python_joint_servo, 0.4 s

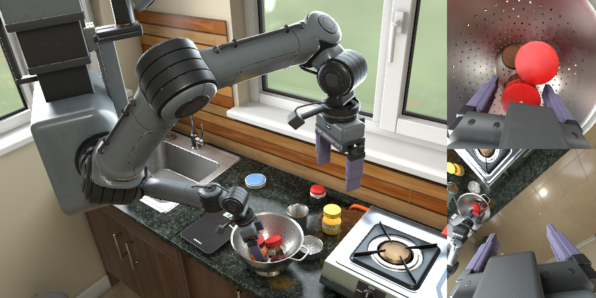R joints -22 144 25 92 -78 48 120, 474 -402 597, 0 0 -100, 0 -100 0, 94. L joints 6 0 -41 89 1 -77 21, 429 -40 80, 26 -14 -96, -34 -94 4, 86. Torso joints 630. Camera 64 -1001 1092, 24 82 -51, 94 -34 -10
right.servo_j([-0.387, 2.512, 0.434, 1.603, -1.365, 0.839, 2.096])
right.gripper.move(0.094)
left.servo_j([0.106, -0.006, -0.715, 1.547, 0.019, -1.343, 0.358])
left.gripper.move(0.086)
torso.move(0.630)

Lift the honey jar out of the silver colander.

left.servo_j([0.106, -0.005, -0.715, 1.548, 0.019, -1.343, 0.358])
left.gripper.move(0.046)
